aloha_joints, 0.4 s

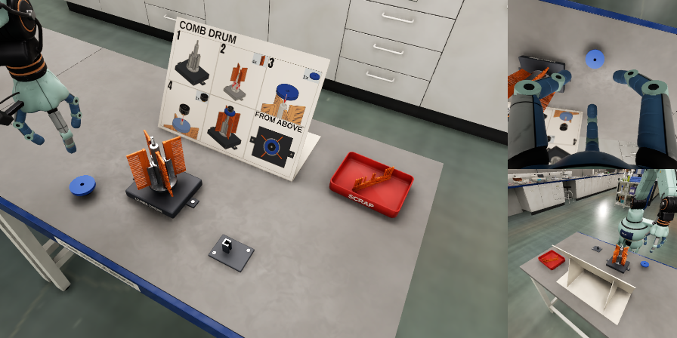R joints -39 24 97 -6 53 -36, 384 318 183, 0 0 -100, 18 98 0, 71, tips 0 -44 147, 37 22 146, -38 22 147. Torso joints 284. Base. Camera 163 -342 704, 55 41 -73, 60 -80 1
[-0.688, 0.425, 1.702, -0.107, 0.920, -0.636, 0.50, 0.000, -0.044, 0.147, 0.037, 0.022, 0.146, -0.038, 0.022, 0.147, 0.284, 0.000, 0.000, 0.000]

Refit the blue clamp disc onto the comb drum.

[-0.690, 0.555, 1.752, -0.127, 0.741, -0.674, 0.50, 0.000, -0.044, 0.147, 0.038, 0.022, 0.146, -0.038, 0.022, 0.147, 0.284, 0.000, 0.000, 0.000]
